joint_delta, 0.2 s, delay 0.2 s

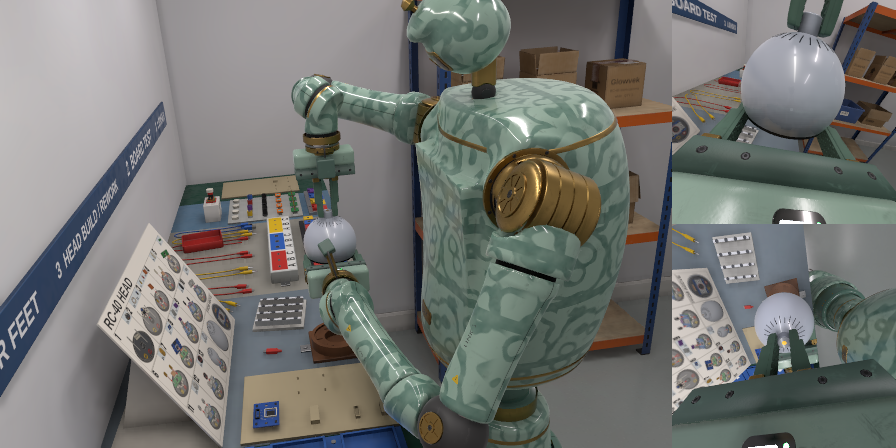R joints 105 48 -81 138 -113 118 -39, 300 -170 309, 0 -1 -100, -100 -2 0, 16. L joints 30 17 -66 111 87 -26 138, 300 -169 205, 2 -100 -1, -100 -2 0, 86. Torso joints 376. Base. Camera 380 923 718, -8 -92 -37, -99 11 -7

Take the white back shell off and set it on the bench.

R497500497502496498502484 L496500499490529506460512 B500500500
